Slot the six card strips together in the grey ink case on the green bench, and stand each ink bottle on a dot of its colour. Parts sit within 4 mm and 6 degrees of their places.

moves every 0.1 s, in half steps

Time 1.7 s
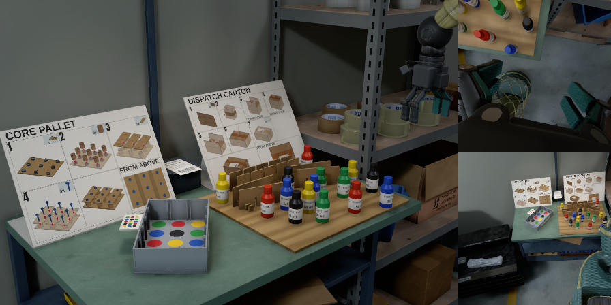C519 R633601617500600501586500552112e693462552

hold
R500494500
R500480500e500482500
R500464500e500464500
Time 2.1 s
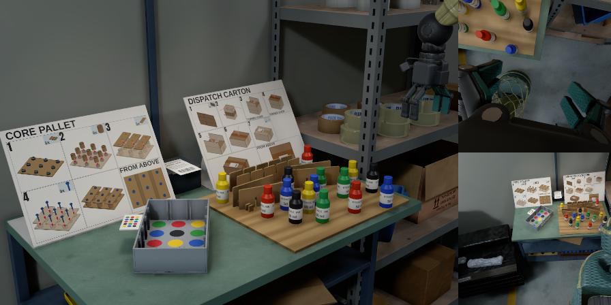C519 R633597617500600501586500552112e694461551

R498452499e501454498
R500450497e502456497
R500454500e501458498
R500466500e498462503
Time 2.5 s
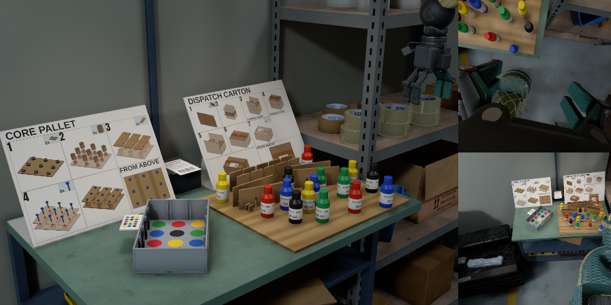C519 R633587617500600501586500552112e694451551

R500480500e495470506
hold
hold
hold
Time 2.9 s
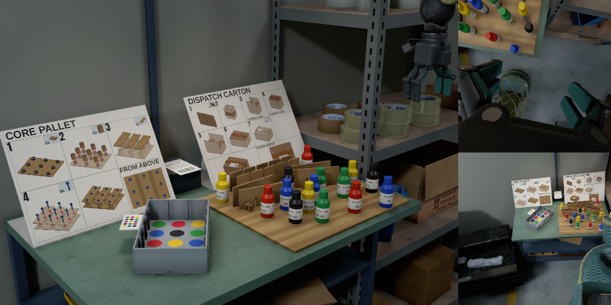C519 R633586617500600501586500552112e693448552

hold
hold
B500500503
B502500512
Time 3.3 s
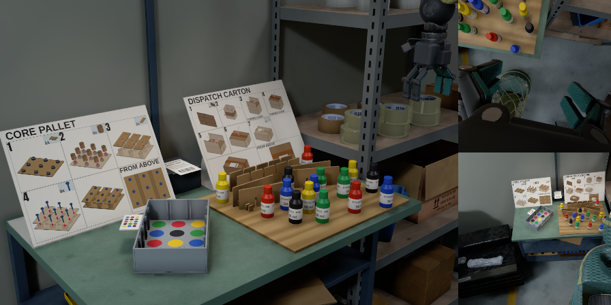C519 R632586616500600501585500552112e693448552

B504500524
R496500499 B506500537
B507500548
R494500497 B509500558
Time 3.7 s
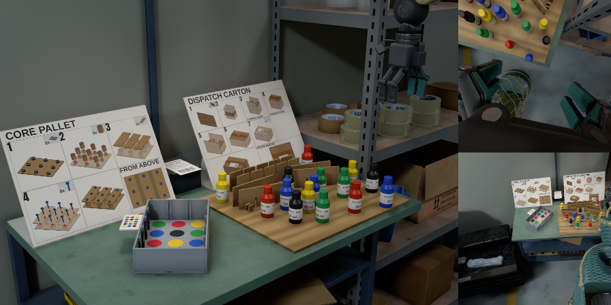C519 R611586611500600500578500562112e682448554

B510501565
B511501572
B512501575
B512501576
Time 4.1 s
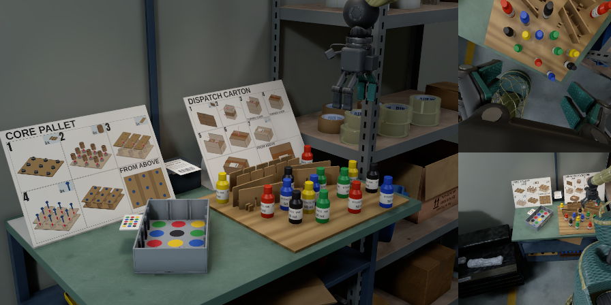C519 R575586594500600500563500578112e657448554

B512501576
B511501572
B511501567
B509501559
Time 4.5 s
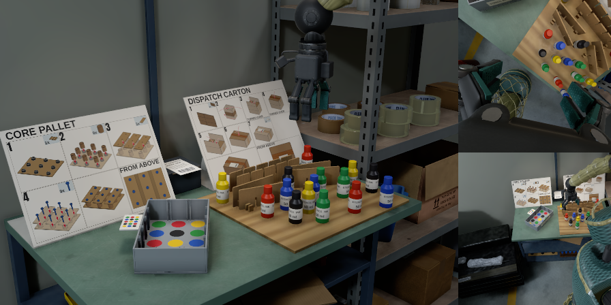C519 R545586570500600501545500589112e633448548

B508501550
B506500540
R502498501 B504500527
B502500515
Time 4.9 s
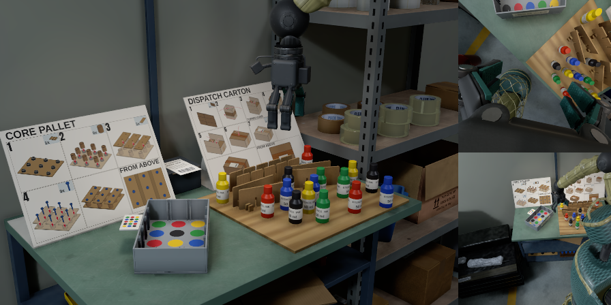C519 R532586556500600501535500594112e620448543

R505498503
hold
hold
hold
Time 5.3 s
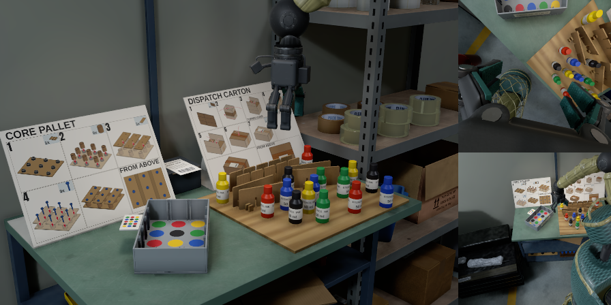C519 R532586556499600500535500594112e620447543

hold
E491500
E467501
E435501
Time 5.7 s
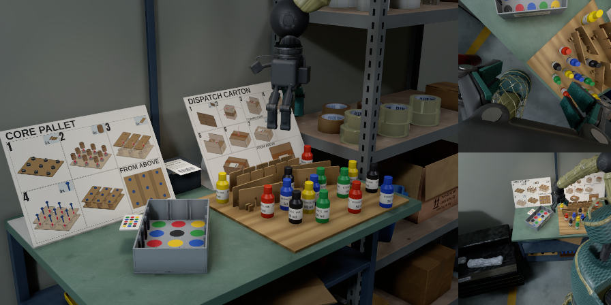C519 R532586556499600500535500594112e620447543

E407502
E394502
E402502
E430501
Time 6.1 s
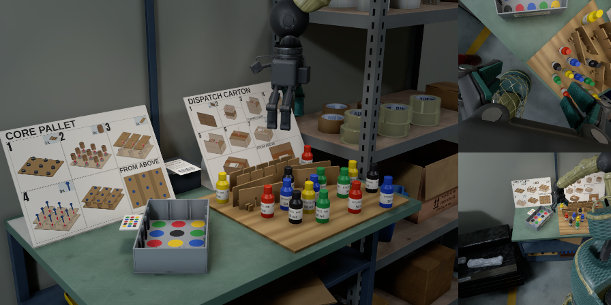C519 R532586556499600500535500594112e620448543

hold
hold
hold
hold
hold
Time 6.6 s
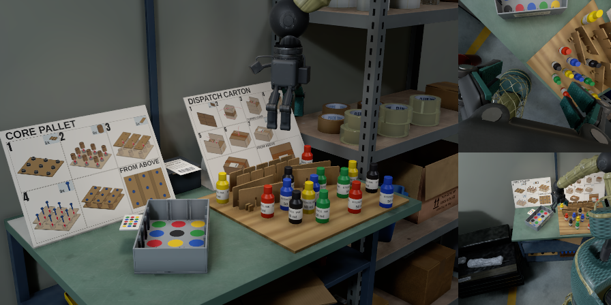C519 R532586556499600500535500594112e620448543

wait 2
R499500501
R496502507500496500500
R488506519499490501500
R480510533497484503500e487514537
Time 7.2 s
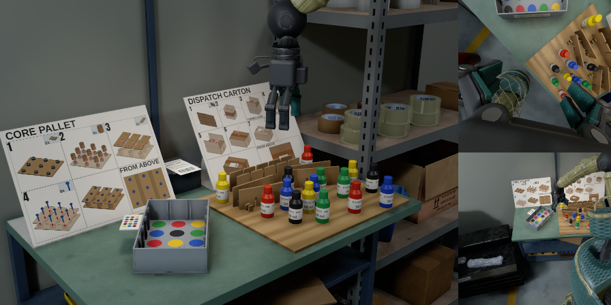C519 R530586559499600500530501595112e619448546

R475516548497478503500e483522547
R470522562497472503500e481530562
R467528576497468503500e479536573
R468536590497464503500e478544583
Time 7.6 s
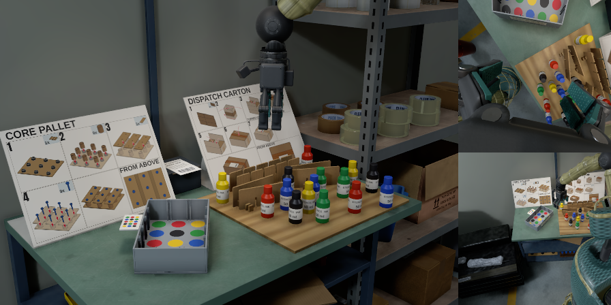C519 R524592574498600497508503600112e615455559

R473546603499462504500e479550590
R477554615500460506500e482556593
R486560624502460504500e485562593
R495566629503460503500e489568591
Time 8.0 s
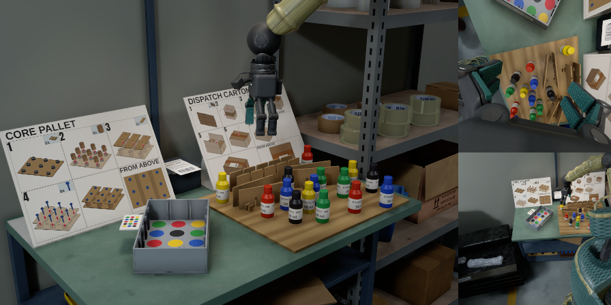C519 R519604599497600496478504597112e611467579

R503570631503460503500e492570588
R513574630504462501500e496568581
R522574624506466500500e500566574
R528570616506470500500e504564566
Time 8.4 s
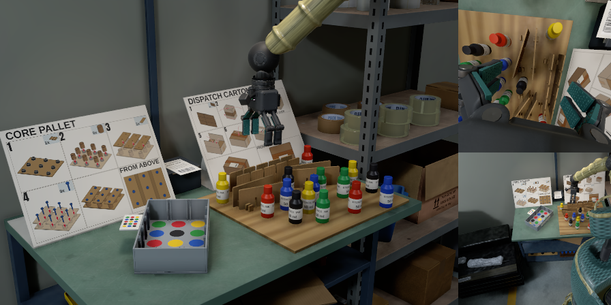C519 R522620628498600497452502588112e610483598

R531562602506474500500e506554555
R532554587504478498500e505546545
R529544568504482498500
R523532549504486498500
